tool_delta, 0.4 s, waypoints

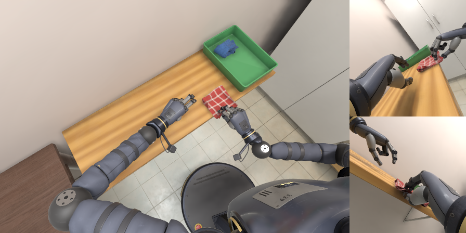R 206 743 290, -47 58 67, -33 -82 48, 0, tips 15 40 123, 23 56 125, 6 55 124, -10 40 61, -21 40 56. L 51 704 297, 50 71 50, -50 70 -50, 41, tips 14 -36 125, 21 -90 125, 4 -93 125, -10 -40 66, -21 -39 59. Base. Camera 751, -1 94 34, 100 1 0

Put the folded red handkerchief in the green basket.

R500499497t500505498i499494498m500497499r500501495l500500497 L500500500500500500501t500500500i500501500m500500500r500500500l500500499 B500500500
